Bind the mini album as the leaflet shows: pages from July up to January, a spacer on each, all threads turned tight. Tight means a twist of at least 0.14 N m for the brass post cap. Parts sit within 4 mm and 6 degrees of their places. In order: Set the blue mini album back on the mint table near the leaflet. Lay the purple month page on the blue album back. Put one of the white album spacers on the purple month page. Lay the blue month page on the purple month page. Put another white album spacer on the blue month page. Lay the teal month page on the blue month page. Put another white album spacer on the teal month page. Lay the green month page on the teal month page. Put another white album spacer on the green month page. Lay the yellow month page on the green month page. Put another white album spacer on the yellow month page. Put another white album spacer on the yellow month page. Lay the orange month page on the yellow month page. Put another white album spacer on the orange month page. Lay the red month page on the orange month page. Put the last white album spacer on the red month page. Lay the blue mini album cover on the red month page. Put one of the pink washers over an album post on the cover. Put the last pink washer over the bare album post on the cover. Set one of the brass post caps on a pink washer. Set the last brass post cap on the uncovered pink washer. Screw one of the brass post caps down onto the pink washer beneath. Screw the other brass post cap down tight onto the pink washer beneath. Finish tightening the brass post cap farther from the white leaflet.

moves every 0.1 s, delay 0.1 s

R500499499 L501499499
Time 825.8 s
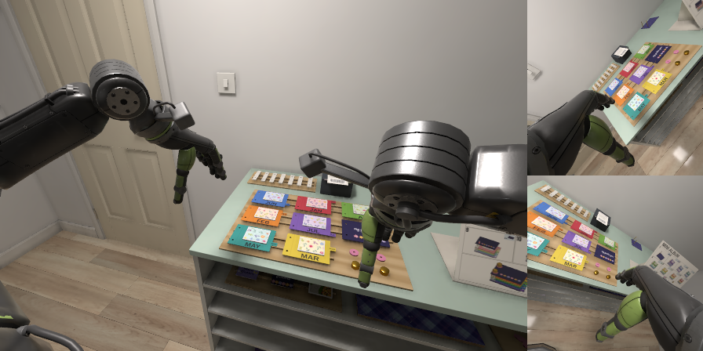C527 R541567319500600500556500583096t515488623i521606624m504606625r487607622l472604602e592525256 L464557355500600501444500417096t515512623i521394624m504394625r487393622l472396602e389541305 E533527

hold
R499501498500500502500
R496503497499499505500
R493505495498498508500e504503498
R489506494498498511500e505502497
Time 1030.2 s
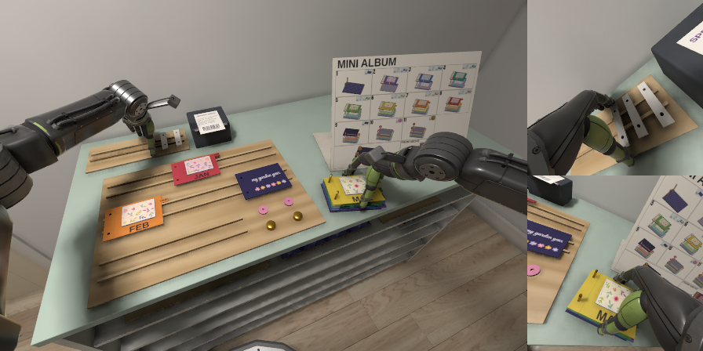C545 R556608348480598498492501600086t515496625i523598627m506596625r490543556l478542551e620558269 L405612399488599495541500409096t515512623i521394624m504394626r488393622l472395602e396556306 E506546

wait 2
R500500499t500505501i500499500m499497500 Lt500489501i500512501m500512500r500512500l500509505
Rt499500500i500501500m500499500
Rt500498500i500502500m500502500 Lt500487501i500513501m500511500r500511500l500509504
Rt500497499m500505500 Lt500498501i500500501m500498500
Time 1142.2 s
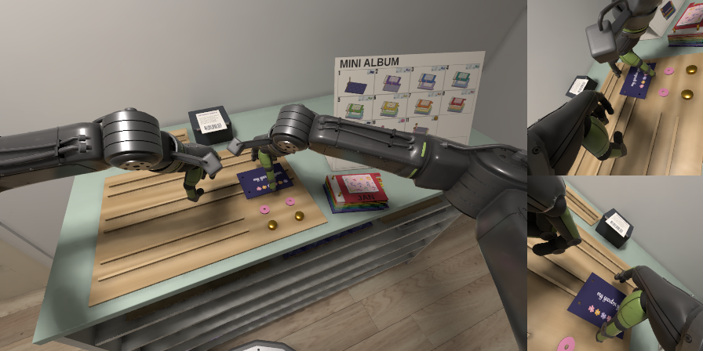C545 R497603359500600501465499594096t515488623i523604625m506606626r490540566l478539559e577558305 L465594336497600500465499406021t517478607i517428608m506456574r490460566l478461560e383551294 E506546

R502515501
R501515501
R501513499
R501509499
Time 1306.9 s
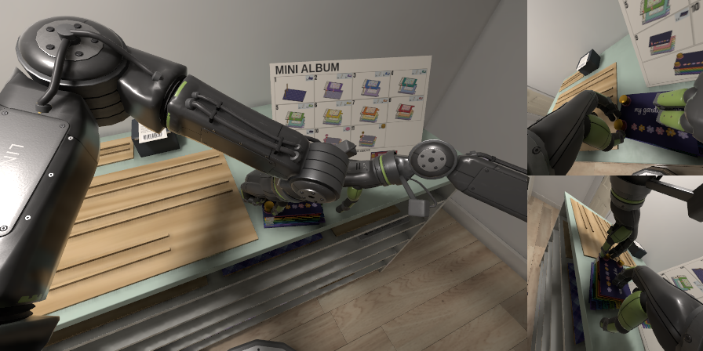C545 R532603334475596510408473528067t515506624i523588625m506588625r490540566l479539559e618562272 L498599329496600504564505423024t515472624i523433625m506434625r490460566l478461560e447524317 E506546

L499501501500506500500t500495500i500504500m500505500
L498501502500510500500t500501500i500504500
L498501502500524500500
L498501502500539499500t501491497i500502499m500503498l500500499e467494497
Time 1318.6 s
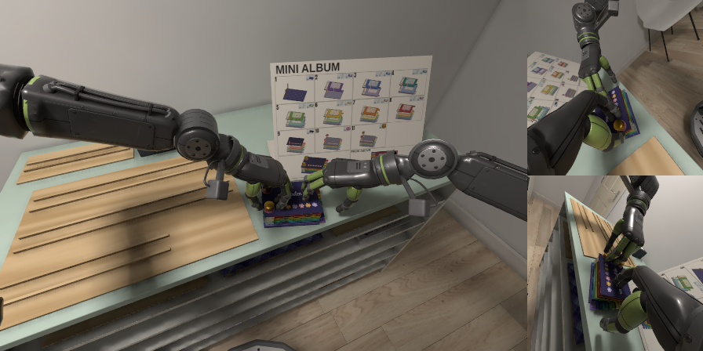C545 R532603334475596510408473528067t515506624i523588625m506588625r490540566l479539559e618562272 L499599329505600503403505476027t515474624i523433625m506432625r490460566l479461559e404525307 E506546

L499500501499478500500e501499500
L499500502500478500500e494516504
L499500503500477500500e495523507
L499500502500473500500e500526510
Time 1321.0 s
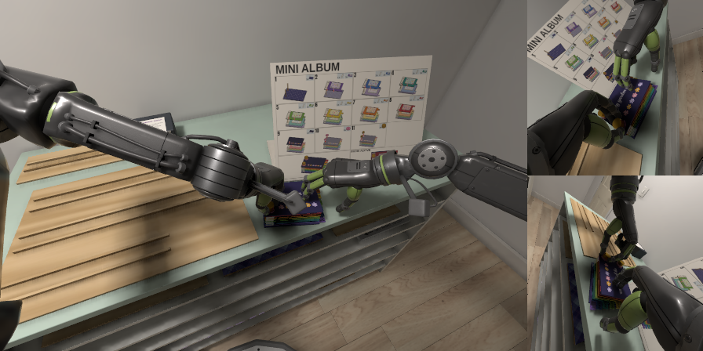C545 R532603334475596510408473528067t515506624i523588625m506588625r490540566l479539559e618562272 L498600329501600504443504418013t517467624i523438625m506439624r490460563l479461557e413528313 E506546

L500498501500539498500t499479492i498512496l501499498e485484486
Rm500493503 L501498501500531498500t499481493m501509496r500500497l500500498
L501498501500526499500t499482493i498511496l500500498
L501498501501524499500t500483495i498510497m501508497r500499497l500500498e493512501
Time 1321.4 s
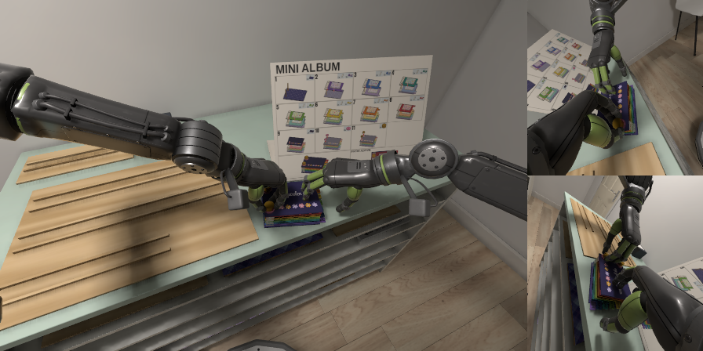C545 R532603334475596510408473528067t515506624i523588625m506588625r490540566l479539559e618562272 L498600329504600503409504459013t516467624i524438625m505439625r490460560l479460554e405524307 E506546

L500498501501526499500t499489497i499506498m500506498r500499497l500499498
L499498501500528499500t500486496i499506498
L500498501500529500500t500489496i499505498m500505498r499499498
L500498501500532499500t499490497m500504498l500499499
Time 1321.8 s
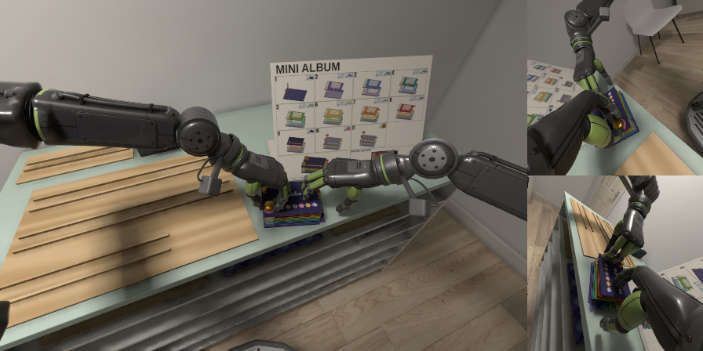C545 R532603334475596510408473528067t515506624i523588625m506588625r490540566l479539559e618562272 L498600329505600502400505497014t516468624i524438625m506439625r490459557l479459552e402532308 E506546

L499498501500540499500t499491497r499499499
L499498500500547499500t499489497r500498499e528524517
L500499500500550499500t499488496i499507498m500506497
Rm499493502 L500499500500550499500t499487496e544510517
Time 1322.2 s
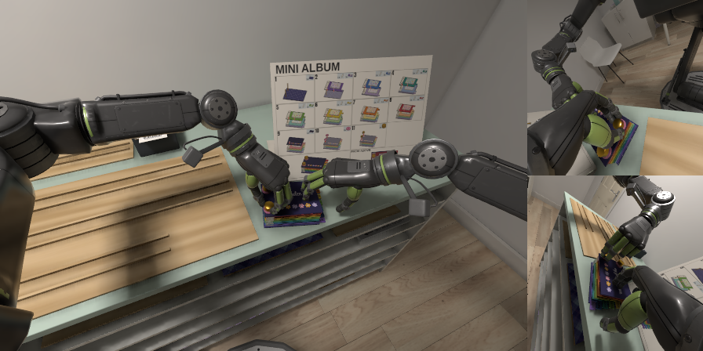C545 R532603334475596510408473528067t515506624i523588625m507588625r490540566l479539559e618562272 L498600329505600498417505556015t516468624i524438625m506438625r490457556l478458551e409545314 E506546

L499499500501550499500t499485495i499508498m500507497
L499499500501550500500t500483494m500508496e549501511
L499499500501550500500t500481493i498509497m500509496
L499499500501544500500e542497504
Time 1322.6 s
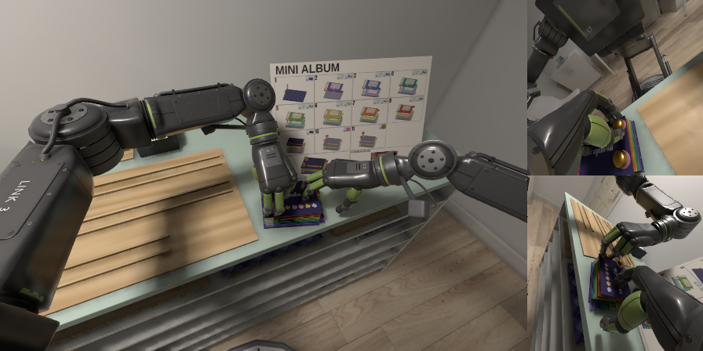C545 R531604334475596510408473528067t515506624i523588625m507588625r490540566l479539559e618563272 L499601329503600495477505597014t516468624i524439625m506439625r490457556l478458551e429550320 E506546

L498499499500526501500t500482494m500508497
hold
hold
L499500500500500500500
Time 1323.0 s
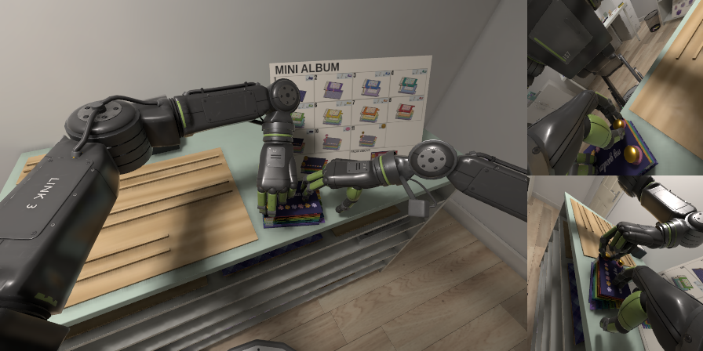C545 R531603334475596510408473528068t515506624i523588625m507588625r490540566l479539559e618562272 L499600329501600494509506599014t516468624i523439625m506440625r490457556l478458551e440549321 E506546

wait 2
Lt498481494i499508498m500506497
hold
Rm499492503 L498499500t499490498i499504499m500503499
L497499500501498501500t501500500i500500499m500501500
L497499500502496501500t500502500i500498500m500498500
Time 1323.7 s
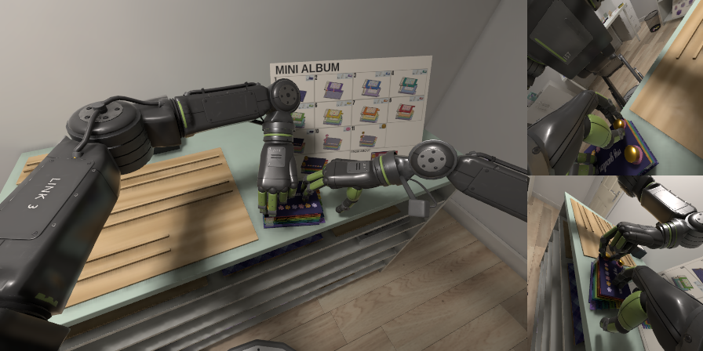C545 R531603334475596510408473528068t515506624i523588625m506588625r490540566l479539559e618562272 L499600329501600493509507599015t516469625i523439625m505440625r490457556l478458551e440549321 E506546

L498500500501494501500t500504500i500496500m500496500
Rm499492503 L498500501500483501500t500508499i500491500m500490499r500501502l500501501
L498500501500465501500t499508499i500493500m500491500r500504504l501503503e467499497
L497500501500453501500t499505499i500495500m501494500r500501505l501502505
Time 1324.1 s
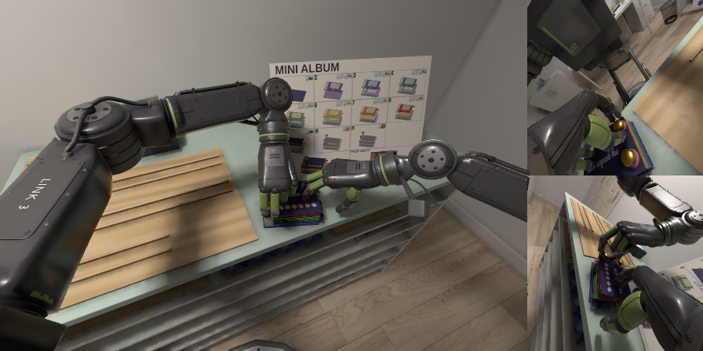C545 R531603334475596510408473528068t515506624i523588625m506589625r490540566l479539559e618562272 L498600329501600495488505599027t516475625i523433625m506433625r490457557l478459551e436549321 E506546

L498500501500449500500t499501500r500501503l500501503
L499500501500449500500r500500506l500500502e450496486
Rm499492503 L499500500499449501500l500500502
L500500500499450500500t500499500r500501505e460484482
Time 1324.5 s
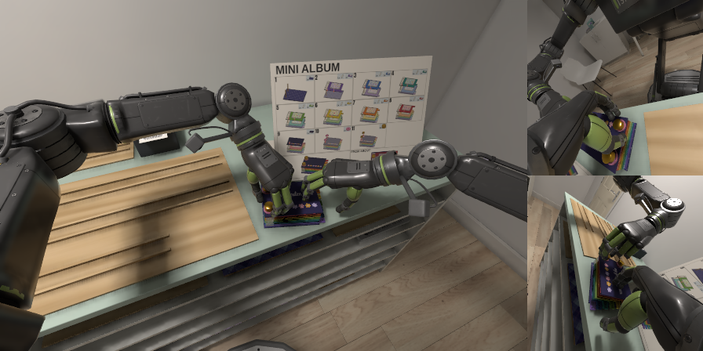C545 R532603334475596510408473528067t515506624i523588625m506588625r490540566l479539559e618563272 L498600329504600498424504564033t515478624i523430625m506430625r490459563l478461555e416549317 E506546

L500501500500453500500r500500502
Rm500492503 L500500501500457500500l500500502e479466484
L500500501500466500500
Rm500493503 L500500500500472500500
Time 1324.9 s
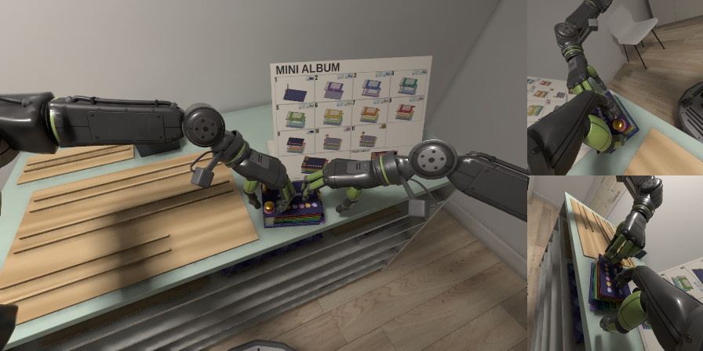C545 R532603334475596510408473528067t515506624i523588625m506587625r490540566l479539559e618562272 L498600329505600501400505502033t515478624i523430625m506429625r490460566l478461558e403538310 E506546

L500501500499475500500l501500501
L500500500499476500500
L500501501499475500500e503492499
L500501501500474500500e497515504
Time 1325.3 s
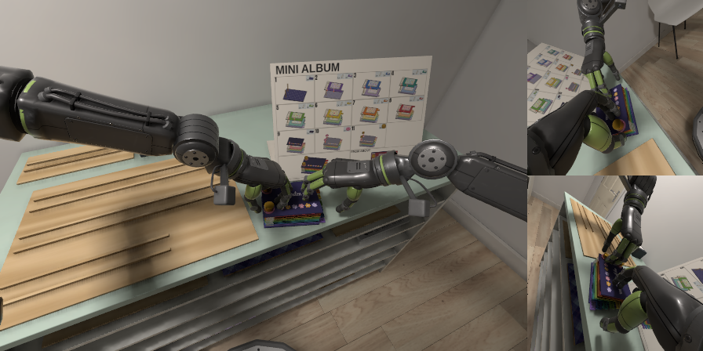C545 R532603334475596510408473528067t515506624i523588625m506588626r490540566l479539559e618562272 L498600329504600503406505466033t515478624i523430625m506429625r490460566l479461559e404525307 E506546

Rm500492502 L499500503500473500500e498527507
L499499503500469500500e504524509
L499500502500462501500
L501500502500455501500
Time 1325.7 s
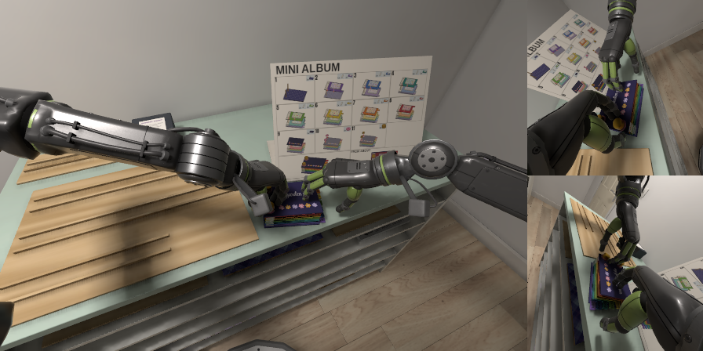C545 R532603334475596510408473528067t515506624i523588625m506587625r490540566l479539559e618562272 L498600329503600504430505429033t515478624i523430625m506429625r490460566l479461559e404533310 E506546

L501501502500450500500
Rm500493502 L501501501499449500500e554496517
L500501501499449501500e557492513
L500500501499449502500
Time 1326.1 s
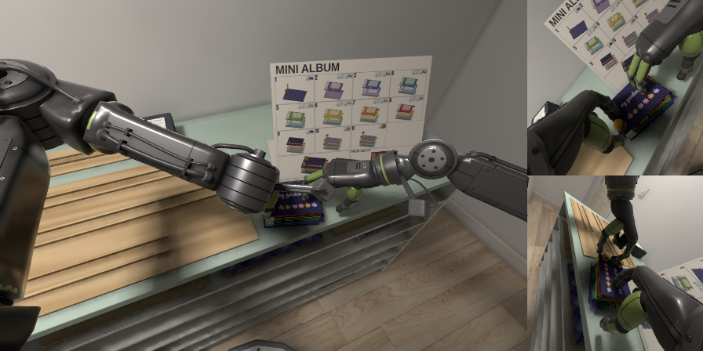C545 R532603334475596510408473528067t515506624i523588625m506588625r490540566l479539559e618562272 L499600329500600505496505400033t515478624i523430625m507430625r490460566l479461559e421534317 E506546

L500501500499449502500e553494504
L500499500499454501500e545484498
Rm499493502 L500491501499473500500e525478494
L498485504499491499500e504481494
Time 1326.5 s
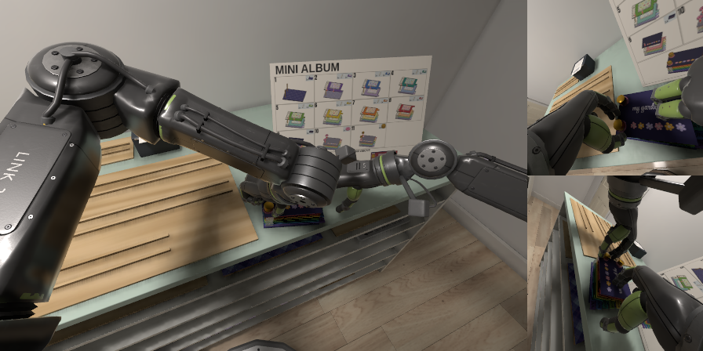C545 R531603334475596510408473528068t515506624i523588625m507589625r490540566l479539559e618562272 L498599329497600504561505421033t515478624i523430625m507430625r490460566l479461559e443531319 E506546

Rm499492502 L496485517499499498500e490490497
L496490529499500497500e488497499
L497498532499501497500
L498507527499501497500
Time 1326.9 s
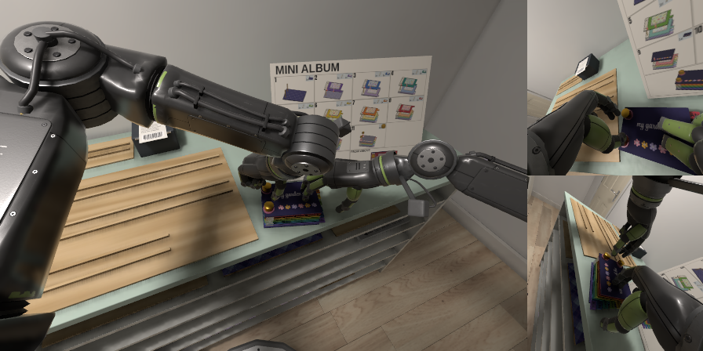C545 R531603334475596510408473528068t515506624i523588625m506588625r490540566l479539559e618562272 L498594337500600503564502423033t515478624i523430625m507430625r490460566l479461559e441525317 E506546

Rm500492503 L498513517
L499514506500500498500
hold
L499502500
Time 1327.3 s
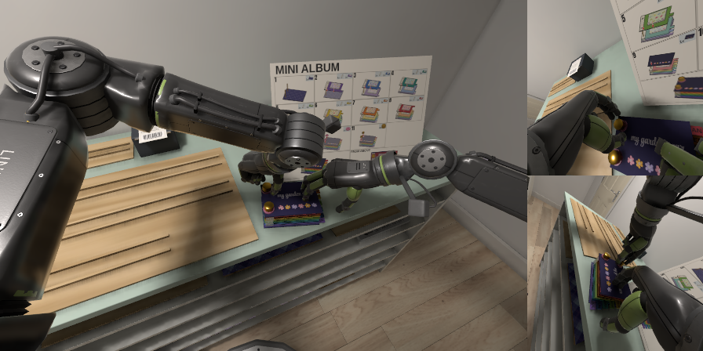C545 R532603334475596510408473528068t515506624i523588625m506588625r490540566l479539559e618562272 L497599343503600502563500422033t515478624i523430625m507430625r490460566l479461559e439529318 E506546

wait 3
Rm499491503
hold
hold
L499500501500501500500t500493500i500506500m500506500
L498501502500503500500t500496499i500501500m500501500
L498501502500507500500t501483496i499507499m499507498r500500498l500500499
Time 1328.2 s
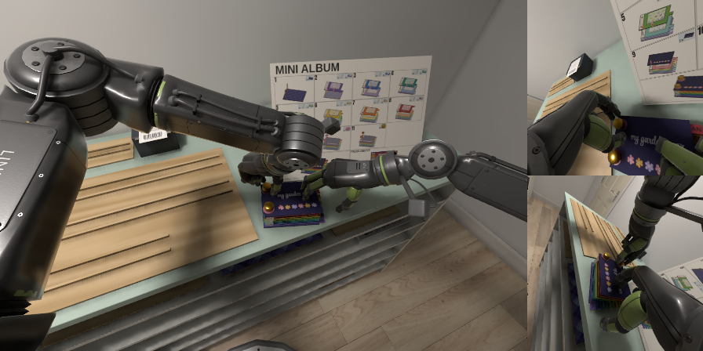C545 R531603334475596510408473528068t515506624i523588625m506588625r490540566l479539559e618562272 L497599343503600502562500421027t515475624i523432625m507432625r490460566l479461559e439529319 E506546

L498501502500514500500t500496500i500504500m500504500r500500501l500500501
L499500502500529499500t500502501i501503501r500500501e476495496
L498500503500542499500t499506501i501502500m500502501r500500501l500500501
L498500502500549499500i500504500m500504500e455500491
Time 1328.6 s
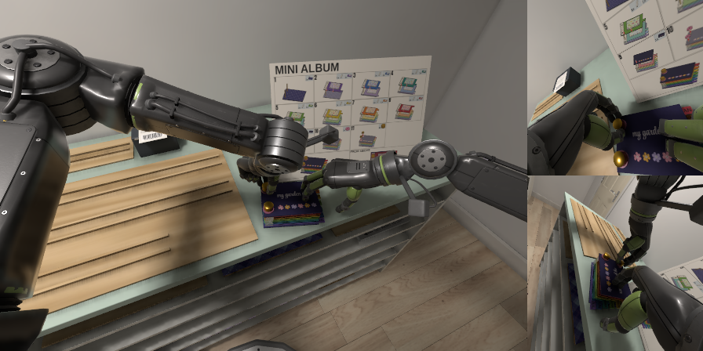C545 R531603334475596510408473528068t515506624i523588625m506588625r490540566l479539559e618562272 L497599343503600501533500406020t515471624i524436626m506437625r490460566l479461560e432528318 E506546

L499500502500551499500t501486496i499507498m500506498r500500498l500500499
Rm500491502 L500499501501551499500t503469489i498513495m499512494r500500497l500500497e457505487
L500500500501550499500t505459481i497519492m499516491r500500497l501500497
L500499501500544499500t504465483m499514492r500500497e476499489
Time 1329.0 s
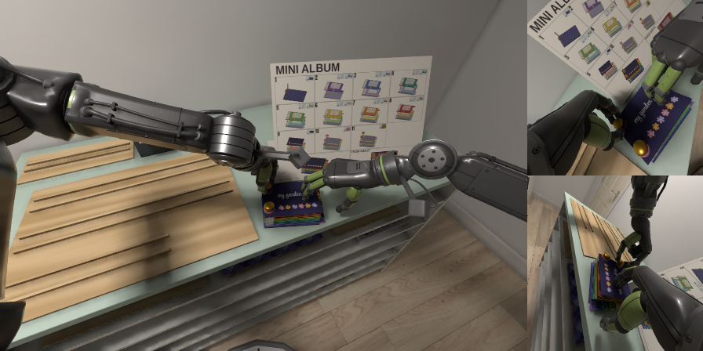C545 R532603334475596510408473528067t515506624i523588625m506587625r490540566l479539559e618562272 L497599343502600498460499408013t515467623i524438625m506441624r490460564l479461558e414530313 E506546

L500499501500538499500t504467485i497520492m500515493r500500497l501499497
L501499501501535499500t504469486m500514493r500500497
L501498501500534499500t503474489i497517493m500512494r500500497
Rm499492502 L501498500500533499500t503481494i497511497m499508497r500500497l500500498e494526503
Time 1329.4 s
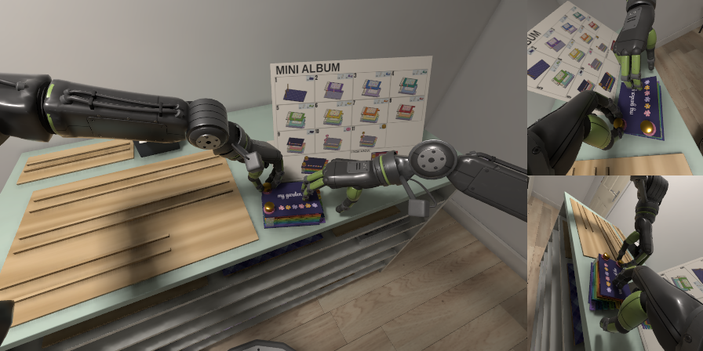C545 R532603334475596510408473528067t515506624i523588625m507587625r490540566l479539559e618562272 L497600343501600497417499445012t515467623i526439625m507440624r490460561l479460555e406531310 E506546

L500498499501533499500t503483494i496510497m499507497l500500498e495539505
Rm499493502 L499498500501537499500i497511496r500499497l500500498e503548508
L499499500500541500500t503487496i497510497m500506497l500499498
L499499500500545500500t502487496i498511496m500507497
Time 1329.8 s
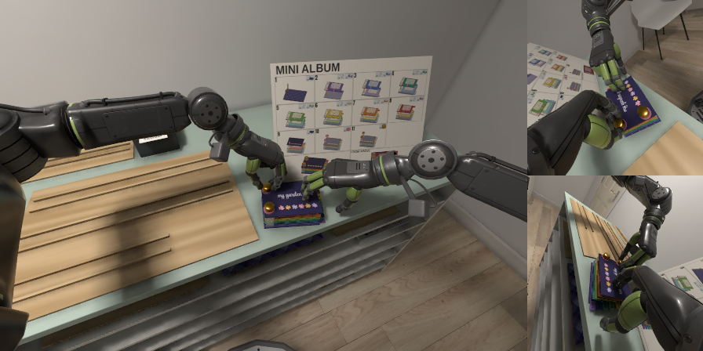C545 R532603334475596510408473528067t515506624i523588625m506587625r490540566l479539559e618562272 L497600343500600497400500494013t515467623i524437626m506439625r491459558l479460552e405546312 E506546

L499499499501549499500r499499499
L499499499501551499500t502485495i498512496m500508496l500499499
L498499499500551500500t502484495i498512496m500509496r499499499
L498499499500551500500t503483494i498512496r500498499e550492511
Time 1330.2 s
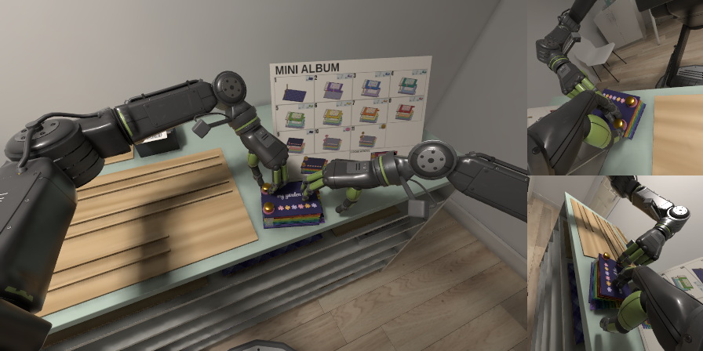C545 R531604334475596510408473528068t515506624i523588625m506588625r490540566l479539559e618562272 L497600343499600498421500562014t515467624i524437625m506439625r490458556l478459551e419555318 E506546

L498499499501551500500t503482494
L497500499502551501500m499509496
Re497500505 L497500499501551501500t504482494e547485501
L497500500501538501500e534479499
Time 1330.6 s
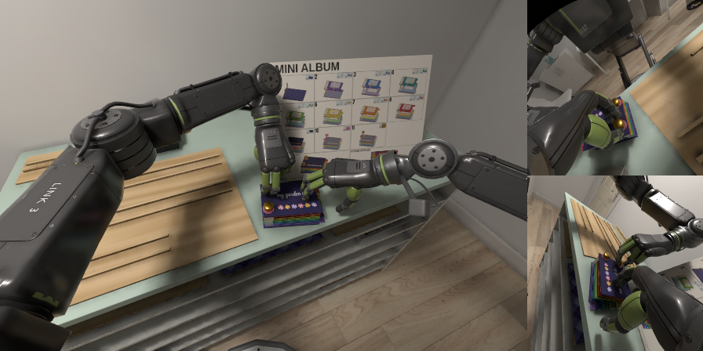C545 R531603334475596510408473528068t515506624i523588625m507588625r490540566l479539559e618562272 L498599343498600500486500599014t514468624i524439625m506440624r490457556l478458551e440552321 E506546

L497500501501517502500
Rm499491503 Li498510497m500506497
L496499501
Rm499491503 L499500500500500500500
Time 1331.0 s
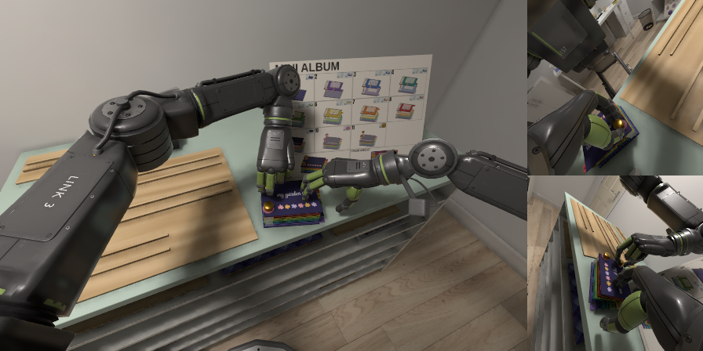C545 R531603334475596510408473528068t515506624i523588625m506588625r490540566l479539559e618562272 L498599343498600500511500599014t515468624i523439625m505441624r490457556l478458551e449547321 E506546

hold
hold
hold
hold
L497500501501497502500t501490497i499506498m500503499
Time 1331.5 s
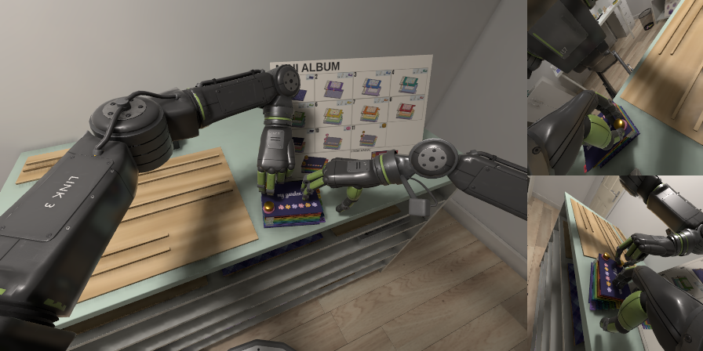C545 R531603334475596510408473528067t515506624i523588625m506588625r490540566l479539559e618562272 L498599343499600499511501599014t515468624i523439625m506441624r490457556l478458551e449548321 E506546

L496500501501490502500t500499500i500501500m500501500
L496499501501474503500t500502500i500498500m500498500
L496499502501458503500t501504500i500496500m500496500e462499500
L496500502500449502500t502503500i500495500m500496500e451497498
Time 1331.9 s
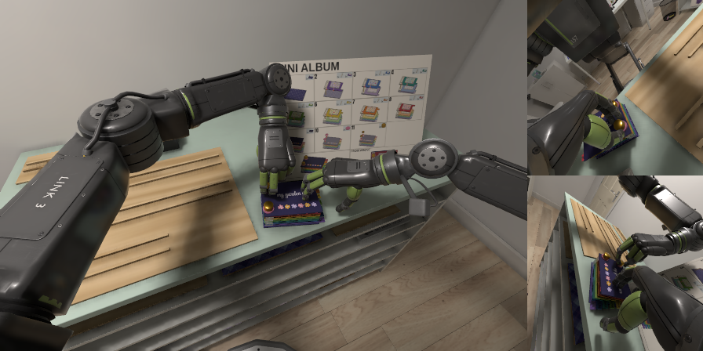C545 R531603334475596510408473528068t515506624i523588625m506588625r490540566l479539559e618562272 L497599343497600499484500599018t514471624i523438625m506439625r490457556l478458551e445548321 E506546

L497500502500447501500
Rm499491502 L498499502500447501500
L499499501500448501500e450491487
L499499501499448501500
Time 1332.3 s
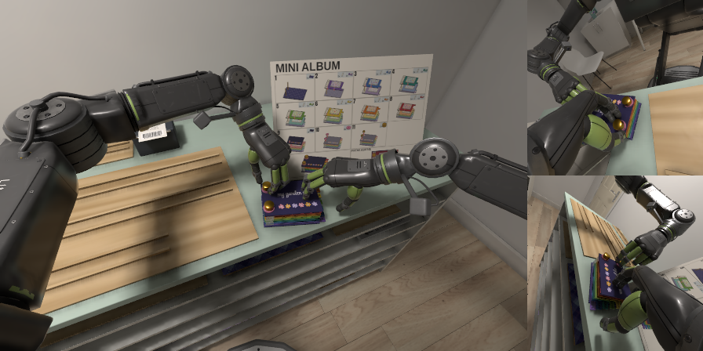C545 R532602334475596510408473528067t515506624i523588625m506588625r490540566l479539559e618562272 L497598343498600498420500560024t516473624i523433625m506436625r490457556l478458551e424547319 E506546

L498500501499448501500m500499500r500501502l500501501
L499501501500453501500t499500500i500499500m500498500r500502504l500502504e473474485
L500501501500459500500e485465487
Rm500492502 L500500501500464500500m500498500r500501504l501501503
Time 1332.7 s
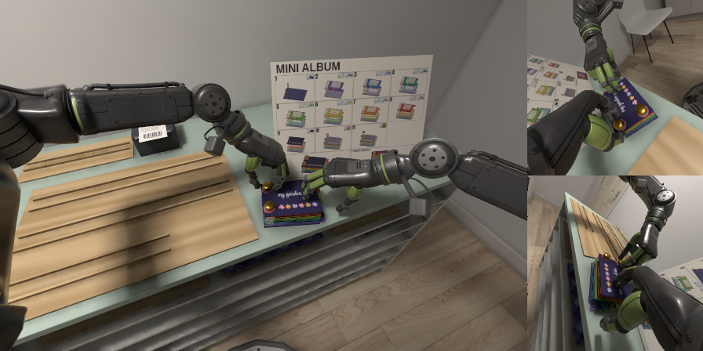C545 R532603334475596510408473528067t515506624i523588625m506588625r490540566l479539559e618562272 L497599343499600497400499491025t515474624i523433626m506435625r490458558l478460553e408540313 E506546

L500500500500467500500r500501504l501501504e504461490
L500500500500471500500m501499500r500501505
L500501500499472500500r500501504l500500504e511475495
L499501501499470501500r500500502l500500502e505496501
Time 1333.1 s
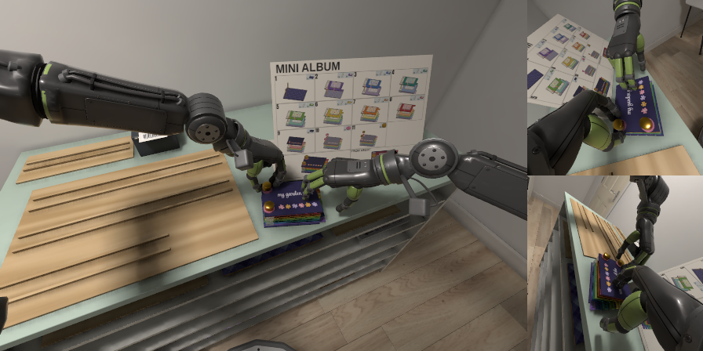C545 R532603334475596510408473528067t515506624i523588625m506588625r490540566l479539559e618562272 L497598343501600498415500447026t515474624i523432626m506433625r490460564l479461557e409523309 E506546

L499501502499467501500r500500502l500500502e501513506
L499500503500464500500e505520510
L499500502500459500500
Rm500492503 L500500501500453500500
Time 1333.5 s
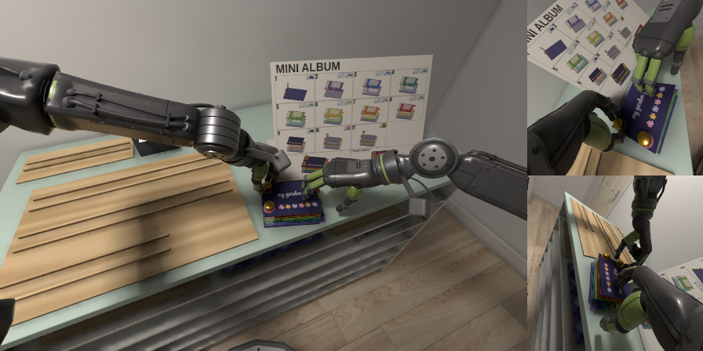C545 R532603334475596510408473528067t515506624i523588625m506588625r490540566l479539559e618562272 L497599343502600498452499412026t515474624i523432626m507433625r490460566l478461560e411526311 E506546

L501501501499450501500e543494512
L501501501499449501500
L500500501499448501500e549497509
L499501500499449501500
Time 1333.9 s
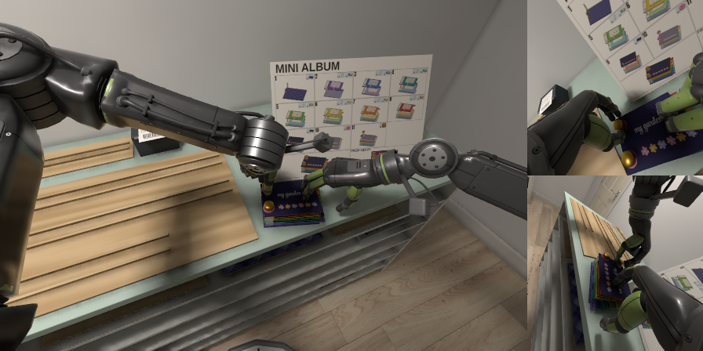C545 R532603334475596510408473528068t515506624i523588625m507588625r490540566l479539559e618562272 L497598343504600501525500403026t515474624i523432626m507433625r490460566l478461560e426525316 E506546

L499501500499464501500
L500501500499485501500
L499500500
Rm499490502 L499500500500500500500
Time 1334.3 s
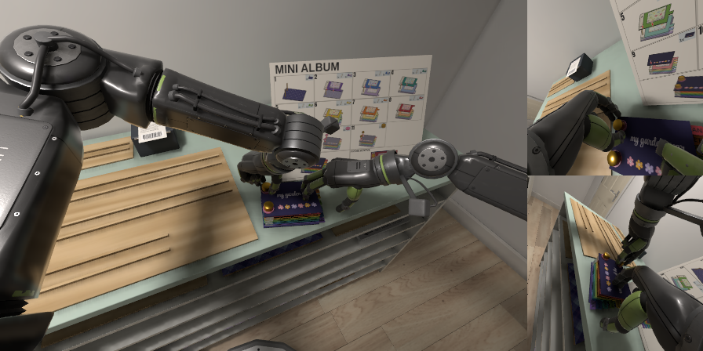C545 R531603334475596510408473528068t515506624i523588625m507589625r490540566l479539559e618562272 L497599343503600502563500422026t515474624i523432626m507433625r490460566l478461560e439526318 E506546

L499500501
Lt500498500i500503500m500501501
Lt500495500i500505500m500504501
L499501502500502500500i500505500
L499501502500506500500t500495500i500506500m500506500
